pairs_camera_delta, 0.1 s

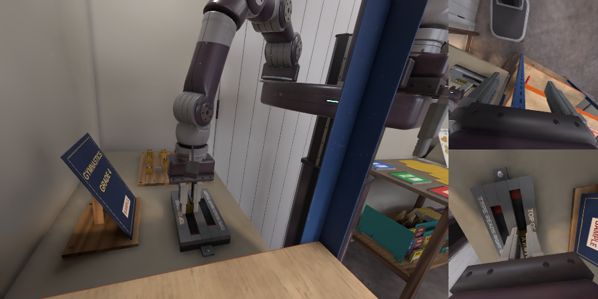R -83 131 473, -10 94 31, -94 2 -35, 17. L 254 -19 331, -11 95 30, 60 30 -74, 94. Base. Camera 1166, 11 -95 -30

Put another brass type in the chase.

R: position x=+0 y=+1 z=+1 rotation rx=+0.0 ry=+0.0 rz=+0.0 grip=-7 | L: position x=+0 y=+0 z=+0 rotation rx=-0.1 ry=+0.0 rz=+0.0 | base forward=+0 left=+0 turn_left=+0.0
